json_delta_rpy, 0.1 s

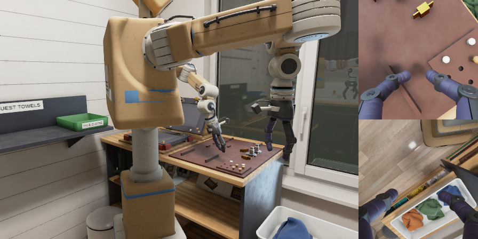R 323 -332 1091, 0 0 -100, 17 99 0, 61, tips 0 -39 146, 0 38 147. L 420 157 937, 37 -1 -93, -5 -100 -1, 21, tips 0 19 146, 0 -19 147. Base. Camera -159 -851 1310, 33 93 -19, 94 -33 0

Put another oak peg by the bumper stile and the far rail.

{"right": {"position": {"x": 0.0, "y": -0.3, "z": -0.1}}, "left": {"position": {"x": 3.4, "y": -24.8, "z": -3.0}, "rotation": {"roll": -0.2, "pitch": 0.0, "yaw": -2.9}}}
